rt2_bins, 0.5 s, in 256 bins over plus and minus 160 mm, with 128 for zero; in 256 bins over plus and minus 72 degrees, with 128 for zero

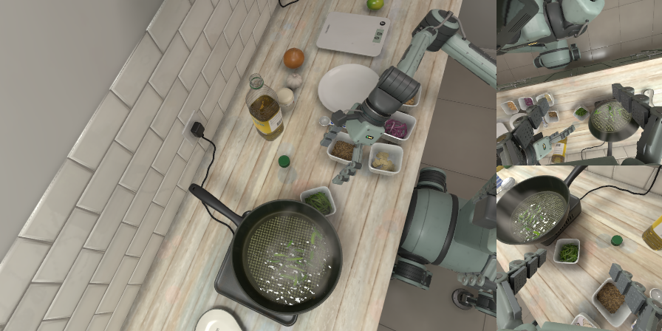R 535 68 148, 38 51 -77, 49 -82 -30, 116. L 270 197 329, 0 0 -100, 0 100 0, 116. Camera 467 359 882, 33 -27 -91, -90 -38 -21

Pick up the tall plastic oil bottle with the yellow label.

0 179 134 103 114 96 73 0 128 128 128 128 128 128 0
